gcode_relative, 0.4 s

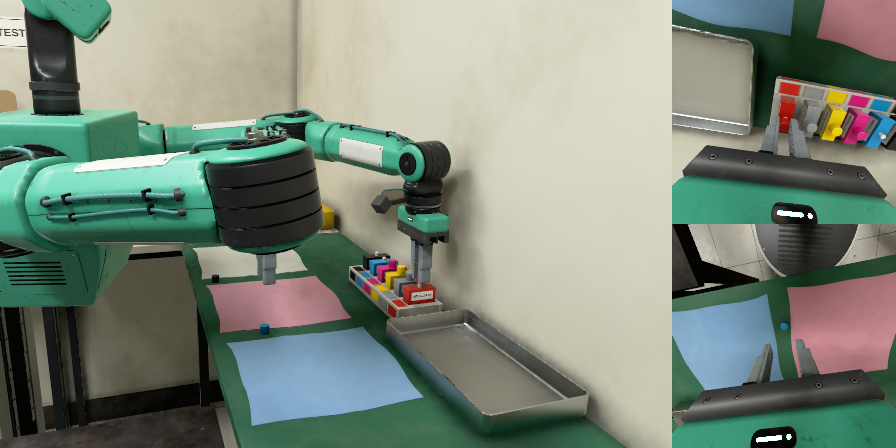R 400 -99 111, 0 0 -100, -23 97 0, 34. L 683 -51 86, 3 0 -100, -22 97 -1, 14. Base. Camera 409 -997 428, 12 96 -25, 99 -11 2

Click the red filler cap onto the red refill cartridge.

T2 G91 G1 X0.2 Y1.0 Z-1.2 A0.0 B0.0 C0.0 S7.8
